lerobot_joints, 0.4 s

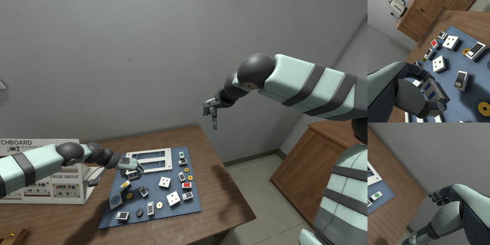R joints 153 40 57 100 71 -17 -33, 511 -234 1127, 0 0 -100, 100 0 0, 81, tips 13 -10 103, 18 89 104, 3 90 105, -11 90 102. L joints 121 38 48 99 25 -35 -103, 487 111 902, 1 -1 -100, -2 100 -1, 39, tips 13 -13 104, 20 -64 105, 6 -64 105, -9 -36 47. Torso joints 664. Base. Camera 139 -25 1413, 78 -21 -59, -26 -97 0
{"right_j1.pos": 152.8, "right_j2.pos": 39.8, "right_j3.pos": 57.2, "right_j4.pos": 99.5, "right_j5.pos": 71.3, "right_j6.pos": -16.6, "right_j7.pos": -33.2, "right_grip.pos": 100, "right_thumb_x.pos": 12.5, "right_thumb_y.pos": -10.3, "right_thumb_z.pos": 103.3, "right_index_x.pos": 17.8, "right_index_y.pos": 89.0, "right_index_z.pos": 104.3, "right_middle_x.pos": 3.3, "right_middle_y.pos": 89.6, "right_middle_z.pos": 105.3, "right_ring_x.pos": -10.6, "right_ring_y.pos": 89.9, "right_ring_z.pos": 102.2, "left_j1.pos": 121.2, "left_j2.pos": 37.9, "left_j3.pos": 48.4, "left_j4.pos": 99.3, "left_j5.pos": 25.3, "left_j6.pos": -34.6, "left_j7.pos": -102.7, "left_grip.pos": 48, "left_thumb_x.pos": 12.9, "left_thumb_y.pos": -12.6, "left_thumb_z.pos": 104.3, "left_index_x.pos": 20.3, "left_index_y.pos": -64.1, "left_index_z.pos": 105.0, "left_middle_x.pos": 5.7, "left_middle_y.pos": -63.8, "left_middle_z.pos": 105.2, "left_ring_x.pos": -8.6, "left_ring_y.pos": -35.8, "left_ring_z.pos": 47.2, "t1.pos": 663.5, "forward.pos": 0.0, "left.pos": 0.0, "turn_left.pos": 0.0}

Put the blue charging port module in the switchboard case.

{"right_j1.pos": 152.7, "right_j2.pos": 39.8, "right_j3.pos": 57.1, "right_j4.pos": 99.5, "right_j5.pos": 71.2, "right_j6.pos": -16.5, "right_j7.pos": -33.2, "right_grip.pos": 100, "right_thumb_x.pos": 12.5, "right_thumb_y.pos": -10.3, "right_thumb_z.pos": 103.3, "right_index_x.pos": 17.8, "right_index_y.pos": 89.0, "right_index_z.pos": 104.3, "right_middle_x.pos": 3.3, "right_middle_y.pos": 89.6, "right_middle_z.pos": 105.3, "right_ring_x.pos": -10.6, "right_ring_y.pos": 89.9, "right_ring_z.pos": 102.2, "left_j1.pos": 133.8, "left_j2.pos": 65.4, "left_j3.pos": 41.8, "left_j4.pos": 115.9, "left_j5.pos": 36.2, "left_j6.pos": -21.9, "left_j7.pos": -101.3, "left_grip.pos": 30, "left_thumb_x.pos": 13.9, "left_thumb_y.pos": -27.2, "left_thumb_z.pos": 102.2, "left_index_x.pos": 19.6, "left_index_y.pos": -56.8, "left_index_z.pos": 104.0, "left_middle_x.pos": 5.2, "left_middle_y.pos": -56.7, "left_middle_z.pos": 102.9, "left_ring_x.pos": -8.5, "left_ring_y.pos": -35.5, "left_ring_z.pos": 47.9, "t1.pos": 663.9, "forward.pos": 0.0, "left.pos": 0.0, "turn_left.pos": 0.0}
